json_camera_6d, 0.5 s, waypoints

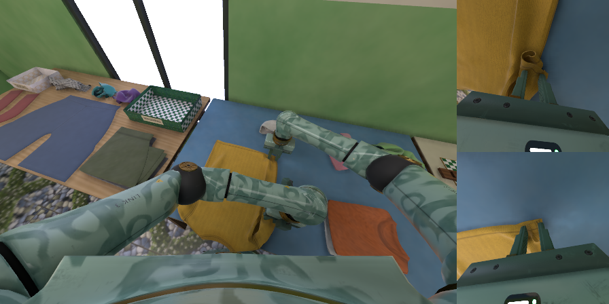R 203 23 692, -1 59 81, 95 25 -17, 22. L 150 233 536, -19 52 83, 94 35 -1, 23. Base. Head 0 54. Camera 1370, 0 -58 -81
{"right": {"position": [0.203, 0.023, 0.692], "rotation": [0.302, -0.770, 0.562, 0.953, 0.247, -0.173], "gripper": 0.022}, "left": {"position": [0.150, 0.233, 0.536], "rotation": [0.297, -0.775, 0.557, 0.936, 0.353, -0.008], "gripper": 0.023}, "base": [0.000, 0.000, 0.000], "head": [0.001, 0.949]}

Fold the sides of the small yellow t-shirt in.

{"right": {"position": [0.200, 0.026, 0.697], "rotation": [0.302, -0.769, 0.564, 0.953, 0.247, -0.173], "gripper": 0.014}, "left": {"position": [0.154, 0.235, 0.537], "rotation": [0.297, -0.774, 0.559, 0.935, 0.356, -0.004], "gripper": 0.014}, "base": [0.000, 0.000, 0.000], "head": [0.000, 0.949]}
